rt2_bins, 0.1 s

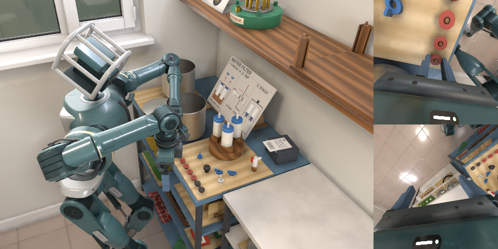R 347 -333 350, 0 0 -100, 0 100 0, 110. L 321 164 30, 0 0 -100, -88 -48 0, 27. Base. Camera 452 -1111 1108, -5 81 -59, 100 6 0

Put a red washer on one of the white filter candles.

0 128 128 128 128 128 128 0 129 128 134 128 128 128 217 128 128 128
